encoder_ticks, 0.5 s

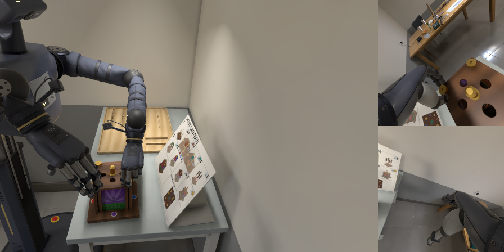R joints 94 95 -62 126 82 -90 45, 399 -421 417, 0 0 -100, 97 -26 0, 96, tips 15 -12 123, 21 106 124, 4 106 125, -13 107 122, -28 104 102. L joints 79 9 -94 88 85 -48 -9, 455 -150 172, 0 0 -100, -6 100 0, 28, tips 16 -25 124, 24 -68 125, 6 -68 125, -10 -41 60, -22 -40 53. Torso joints 763. Base. Camera 615 -836 817, 5 87 -50, 99 1 11
3122,3127,1339,3484,2983,1024,2555,96,15,-12,123,21,106,124,4,106,125,-13,107,122,-28,104,102,2951,2148,980,3052,3015,1507,1948,28,16,-25,124,24,-68,125,6,-68,125,-10,-41,60,-22,-40,53,763,0,0,2048

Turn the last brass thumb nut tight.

3122,3127,1339,3483,2983,1024,2554,96,15,-12,123,21,106,124,4,106,125,-13,107,122,-28,104,102,2826,2097,1071,3182,2473,1172,2743,29,15,-26,125,24,-69,125,6,-68,125,-9,-41,65,-21,-39,59,763,0,0,2048
